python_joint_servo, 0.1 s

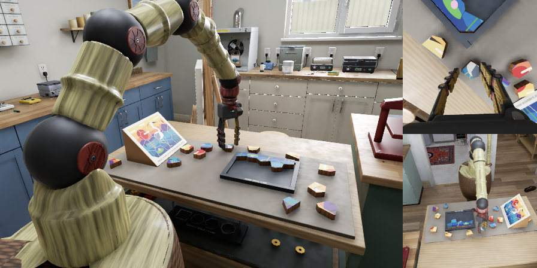R joints 22 40 24 64 0 51 -53, 697 -271 899, 0 0 -100, -51 86 0, 58. Torso joints 244. Base. Camera -326 -277 1359, 92 11 -38, 11 -99 -3
arm.servo_j([0.389, 0.698, 0.427, 1.116, 0.005, 0.895, -0.923])
arm.gripper.move(0.058)
torso.move(0.244)
base.move(0.000, 0.000, 0.000)

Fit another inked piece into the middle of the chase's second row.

arm.servo_j([0.388, 0.697, 0.428, 1.117, 0.005, 0.895, -0.922])
arm.gripper.move(0.039)
